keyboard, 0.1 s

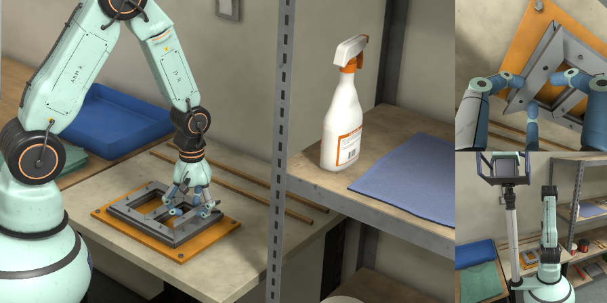R -69 988 1548, 3 100 -3, -76 4 65, 44, tips 0 -18 138, 29 20 135, -30 20 135. Base. Camera 1059, 1 47 88, 100 -1 0

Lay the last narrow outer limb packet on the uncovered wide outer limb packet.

> d1 f1 i2 j2 x15
